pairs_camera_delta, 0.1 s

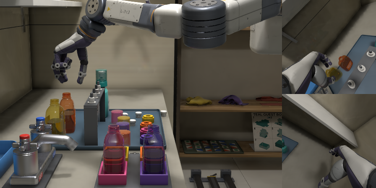R -28 -357 1734, 0 98 19, -99 -3 16, 96, tips 15 -12 123, 21 106 124, 4 106 125, -13 107 122, -28 104 102. L -199 -45 1264, -3 98 20, 93 10 -36, 37, tips 15 -21 124, 24 -72 126, 6 -73 126, -10 -40 66, -21 -39 60. Base. Camera 377, 0 -98 -19

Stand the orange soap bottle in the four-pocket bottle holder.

R: position x=+0 y=+0 z=+0 rotation rx=-0.1 ry=+0.0 rz=+0.0 thumb thumb_x=+0 thumb_y=+0 thumb_z=+0 | L: position x=-22 y=+5 z=+54 rotation rx=+0.0 ry=+0.5 rz=+0.1 grip=+1 thumb thumb_x=+0 thumb_y=+0 thumb_z=+0 index index_x=+0 index_y=+0 index_z=+0 middle middle_x=+0 middle_y=+0 middle_z=+0 ring ring_x=+0 ring_y=+0 ring_z=+0 little little_x=+1 little_y=+0 little_z=-1 | base forward=+0 left=+0 turn_left=+0.0
